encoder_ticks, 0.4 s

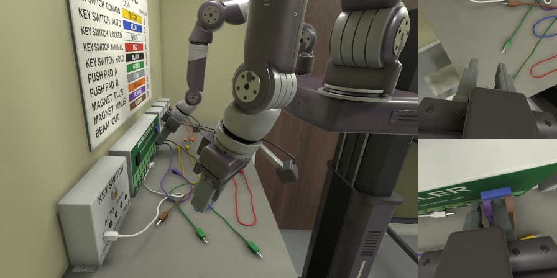R joints 5 53 36 86 -5 -31 2, 534 -217 64, 58 0 -81, -2 -100 -1, 21. L joints 38 27 32 117 -85 -21 13, 351 311 167, 30 -23 -93, -57 -82 2, 30. Torso joints 886. Base. Camera 358 672 419, -2 -93 -36, -100 1 4
2102,2650,2457,3031,1991,1693,2069,21,2478,2358,2408,3378,1077,1805,2201,30,886,0,0,2048

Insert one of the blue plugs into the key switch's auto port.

2118,2535,2494,3151,1970,1655,2063,21,2337,2208,2661,3296,1558,1785,2104,30,886,0,0,2048
